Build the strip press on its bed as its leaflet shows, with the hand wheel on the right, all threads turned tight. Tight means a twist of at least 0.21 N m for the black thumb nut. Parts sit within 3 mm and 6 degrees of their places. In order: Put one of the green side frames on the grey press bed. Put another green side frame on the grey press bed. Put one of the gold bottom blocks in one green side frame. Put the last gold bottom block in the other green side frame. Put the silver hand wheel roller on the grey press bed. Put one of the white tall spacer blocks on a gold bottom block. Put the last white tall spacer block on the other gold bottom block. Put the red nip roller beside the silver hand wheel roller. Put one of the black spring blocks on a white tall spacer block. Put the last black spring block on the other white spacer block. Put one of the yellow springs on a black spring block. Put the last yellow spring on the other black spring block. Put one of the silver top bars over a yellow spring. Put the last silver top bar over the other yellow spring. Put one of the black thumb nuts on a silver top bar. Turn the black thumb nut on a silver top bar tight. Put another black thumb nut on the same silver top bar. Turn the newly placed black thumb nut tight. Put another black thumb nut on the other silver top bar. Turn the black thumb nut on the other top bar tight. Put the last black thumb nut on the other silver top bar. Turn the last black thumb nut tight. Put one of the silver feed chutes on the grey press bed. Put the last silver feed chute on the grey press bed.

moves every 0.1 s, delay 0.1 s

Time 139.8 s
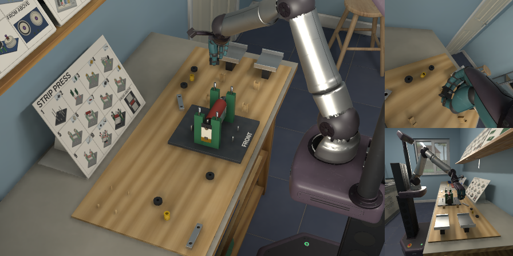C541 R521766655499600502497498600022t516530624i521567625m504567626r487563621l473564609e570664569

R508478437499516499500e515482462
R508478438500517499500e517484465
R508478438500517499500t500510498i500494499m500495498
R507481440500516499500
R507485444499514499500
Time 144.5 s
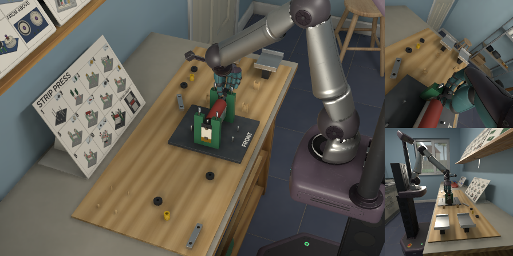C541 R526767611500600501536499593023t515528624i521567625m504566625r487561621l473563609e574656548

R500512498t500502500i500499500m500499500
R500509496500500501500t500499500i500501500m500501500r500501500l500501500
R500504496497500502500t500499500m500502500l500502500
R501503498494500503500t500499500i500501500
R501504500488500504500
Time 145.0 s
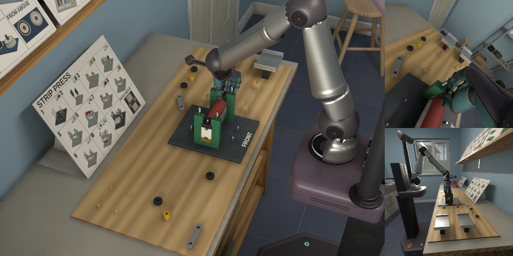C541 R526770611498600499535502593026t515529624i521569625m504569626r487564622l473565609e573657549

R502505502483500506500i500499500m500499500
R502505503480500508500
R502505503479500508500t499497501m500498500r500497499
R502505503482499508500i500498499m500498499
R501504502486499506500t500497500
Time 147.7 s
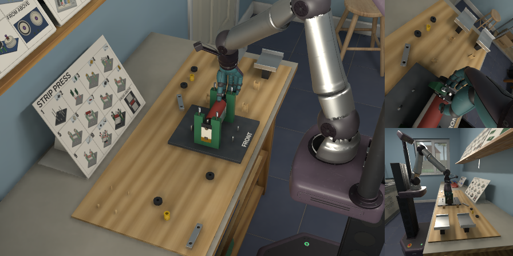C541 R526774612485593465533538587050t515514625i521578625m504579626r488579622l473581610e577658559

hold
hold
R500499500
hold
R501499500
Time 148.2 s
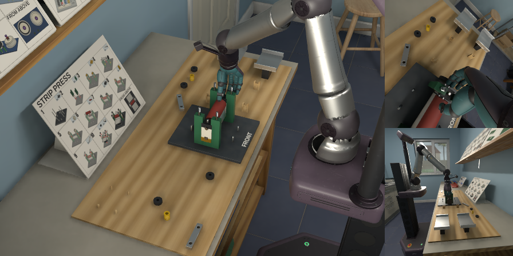C541 R526773612485593465533538587049t515515625i521578625m504579626r488579622l473581610e577658559

R501498500
R501490500
R501483500
R502478501503500499500
R503480503507499497500
R503486505510499496500
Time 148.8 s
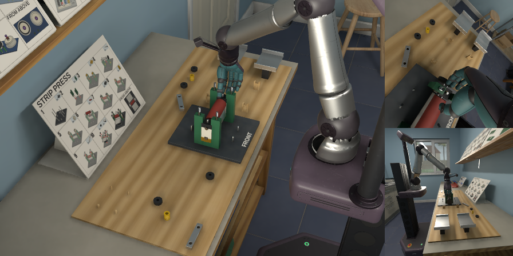C541 R527768612486593467533536587049t515515625i521578625m504579626r488579622l473581610e580656556

R504492507512500495500
R504497507513500495500
R505499507514500494500
R504499507514500494500e494501495
R504500507514500494500
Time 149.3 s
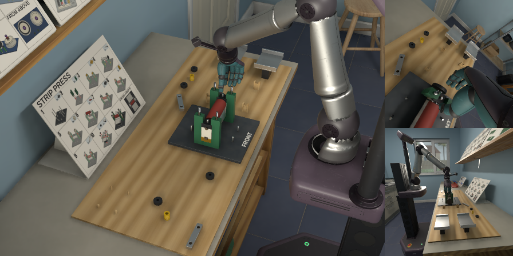C541 R528765616494599485535517592049t515515625i521578625m504579626r488579622l473581610e578656552

R504503506512500495500
R504506505510500496500
R503507503
R502507502503500499500
R501507500
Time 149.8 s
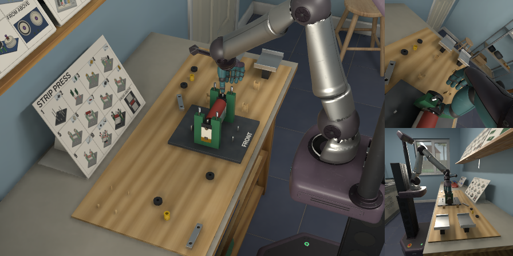C541 R529767619500600499535501594049t515515625i521578625m504579626r488579622l473581610e575657551

R501505500
R501499500
R502493500
R502493500
hold
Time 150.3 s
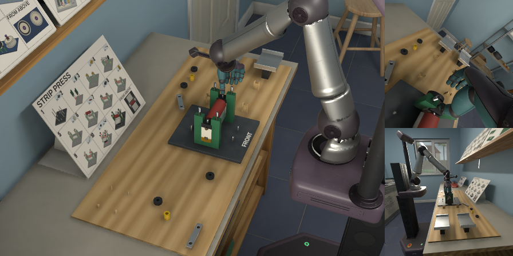C541 R530768619500600500535500594049t515515625i521578625m504579626r488579622l473581610e574657552

hold
hold
R501489500
R501476499t500505500i500495500m500494500r500495500l500497500
R499460496
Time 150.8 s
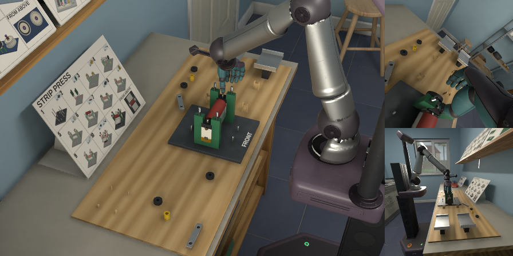C541 R530766619500600500535500594048t515515625i521578625m504579626r488579622l473581610e575657551

R497451490t500505500i500495500m500494500r500495500l500497500
R491453476500499500500t500501500i501500500m500499500r500496500l500496500
R485463461t500506499i500497499m500498499l500496500
R480482448t500502500i500498500m500499500l499498500
R478498442500499500500t500506499i500497500m500498500l499499500
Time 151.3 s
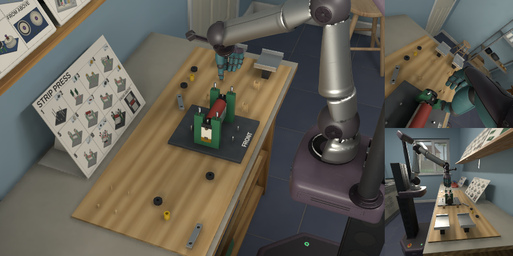C541 R526748610500600500535500594035t515522624i521572625m504572625r488572622l473575610e585653545

R477510439t500499500i500502500m499500500
R477513439500499500500i500500501
R477514439500499500500i500500501
R477514439i500499500
R477514439499498500500
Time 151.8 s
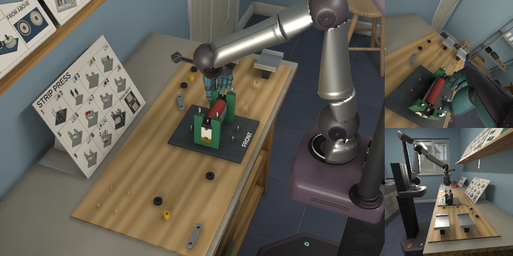C541 R516752584500600501533499594034t515522624i521571626m503572625r488571622l472574610e583653541

R477514439
R477514440
R477515439500499500500e471510493
R477514440500499500500
R478515439
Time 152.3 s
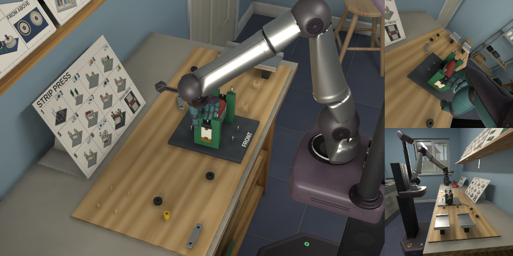C541 R504759555500600501531499595034t515522624i521571625m503572625r488571622l472574610e570657537

R478514440499499500500
R478514439
R477514440499498500500
R477514440
R477515440
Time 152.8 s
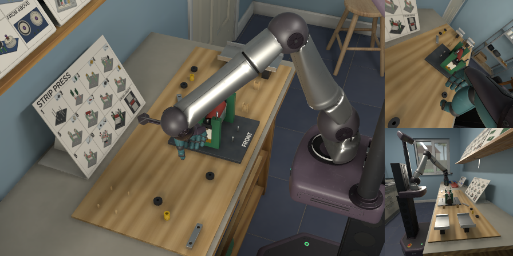C541 R493765528501600500530500595034t515522624i521571625m503572625r488571622l472574610e556665529

R478517441500499501500e468528475
R479524444
R482533450
R486543462
R491548474
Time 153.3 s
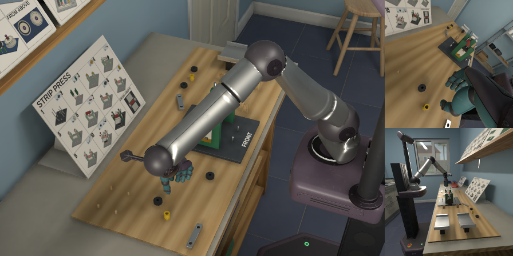C541 R484777505500600501529499596034t515522624i521571625m503572625r488571622l472574610e542678517

R496543487
R499533494499499500500
R501519499
R501508500
hold
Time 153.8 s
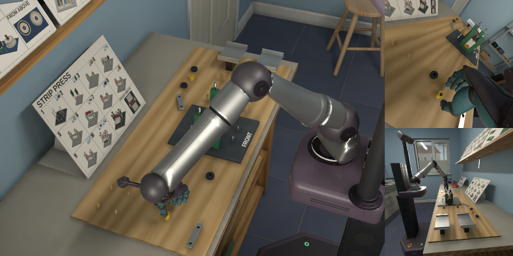C541 R483790502501600500528500596034t515522624i521571625m503572625r488571622l472574610e537686513

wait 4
R501498501
hold
hold
hold
R501507501
R502514501500500501500e493509499
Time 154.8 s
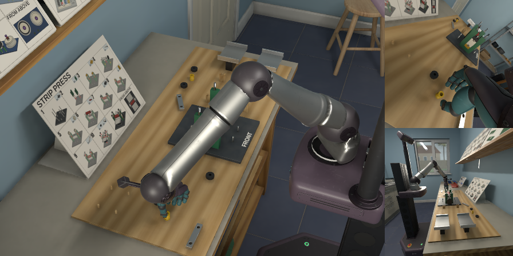C541 R483790502501600500528500596034t515522624i521571625m503572625r488571622l472574610e537686513

R502520501e491512499
R501519501
R501513501
hold
hold
